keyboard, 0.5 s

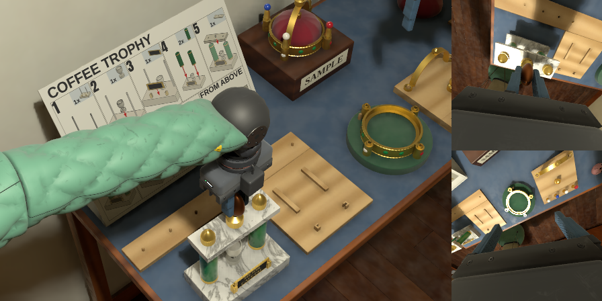R 386 839 998, 0 100 0, 90 0 44, 110. L 19 941 648, -1 100 0, 73 0 68, 23. Camera 1935, 0 78 63, 100 0 0

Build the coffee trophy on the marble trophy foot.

R> a1 L> d1 e59 x23
